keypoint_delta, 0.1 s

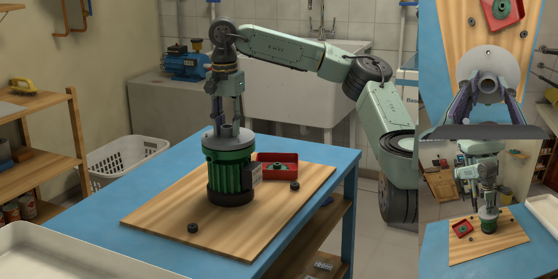R 21 465 1262, 0 100 0, 85 0 -53, 35. Base. Camera 676, -2 37 93, 100 6 0

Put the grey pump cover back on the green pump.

R500504500530500481471500518 B500500500
